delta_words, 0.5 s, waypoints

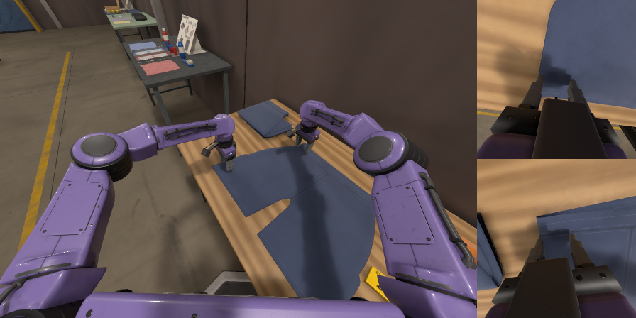R 315 544 557, 15 98 10, 53 0 -85, 51. L -55 551 455, 0 100 0, 52 0 -85, 50. Base. Camera 585, 0 75 66, 100 0 0

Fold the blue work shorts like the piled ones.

R right 1 down 24 L left 3 down 21 B500500500
